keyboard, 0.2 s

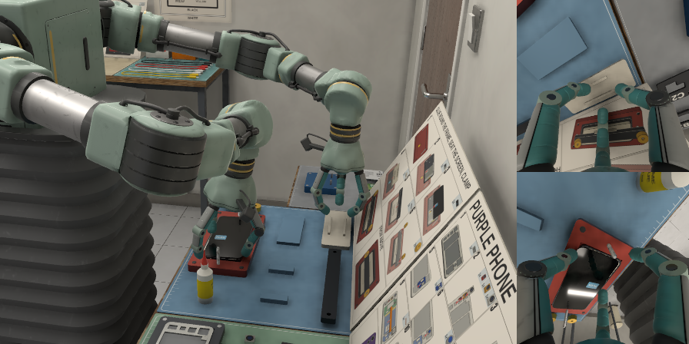R -63 544 924, -19 98 3, -97 -19 17, 86, tips 0 -50 147, 45 26 146, -45 26 146. L 176 534 1064, 0 100 0, 16 0 99, 42, tips 0 29 146, 25 -15 146, -25 -15 146. Base. Camera 583, 1 40 92, 100 -2 0

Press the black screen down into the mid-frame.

R> a3 x1
